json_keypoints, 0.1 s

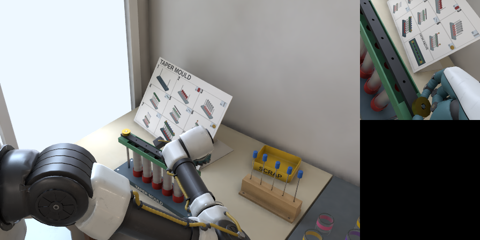R 429 -452 947, 0 1 -100, 98 -22 0, 12, tips 17 28 106, 18 65 107, 7 44 64, -10 41 57, -22 41 52. Base. Camera -426 -314 1729, 82 -10 -56, -11 -99 1
{"arm": {"points": [429.4, -453.2, 1067.1, 413.4, -448.8, 947.2, 444.6, -455.7, 947.0], "thumb": [16.5, 27.8, 106.3], "index": [17.6, 65.4, 107.3], "middle": [6.7, 44.0, 63.7], "ring": [-9.6, 41.0, 56.9], "little": [-21.6, 41.3, 51.8]}, "base": [0.0, 0.0, 0.000]}

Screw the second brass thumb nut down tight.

{"arm": {"points": [429.1, -452.6, 1067.5, 421.1, -446.0, 947.6, 436.4, -458.9, 947.5], "thumb": [18.2, 32.9, 104.1], "index": [18.5, 59.4, 105.0], "middle": [6.7, 45.0, 62.2], "ring": [-10.1, 41.5, 56.4], "little": [-21.4, 41.4, 51.4]}, "base": [0.0, 0.1, 0.000]}
